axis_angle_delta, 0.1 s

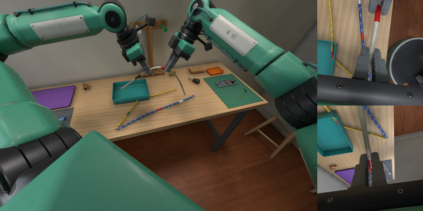R 530 271 1081, -35 35 -87, -70 -71 0, 6. L 474 327 1078, 30 -30 -90, -71 -71 0, 7. Camera 121 47 1355, 57 37 -73, 55 -84 0

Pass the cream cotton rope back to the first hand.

right position: 0.0 0.0 0.0; gripper: 0.0
left position: 0.0 0.0 0.0; gripper: 0.0
